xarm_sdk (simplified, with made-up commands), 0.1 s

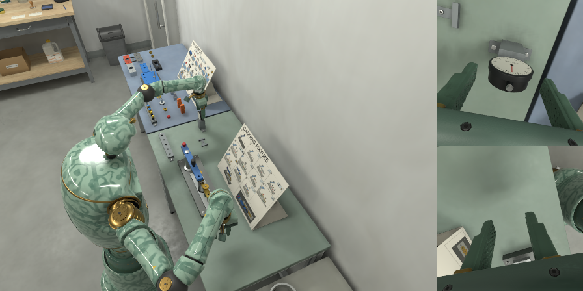R 393 -386 211, 0 0 -100, -99 13 0, 38. L 609 431 122, 0 -1 -100, 0 100 -1, 78. Base. Camera 182 -898 1252, 26 65 -71, 92 -39 -2
right.set_servo_cartesian([392.6, -386.4, 211.1, -179.9, -0.1, -97.4])
right.set_gripper_position(294)
left.set_servo_cartesian([608.5, 430.7, 122.5, -179.7, -0.2, -179.8])
left.set_gripper_position(606)
base.move(0.0, 0.0, 0.0)

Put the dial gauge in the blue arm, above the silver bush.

right.set_servo_cartesian([392.4, -386.6, 211.1, -179.9, -0.2, -97.5])
left.set_servo_cartesian([607.7, 430.7, 106.0, -179.7, -0.1, -179.9])
base.move(0.0, -0.1, 0.0)
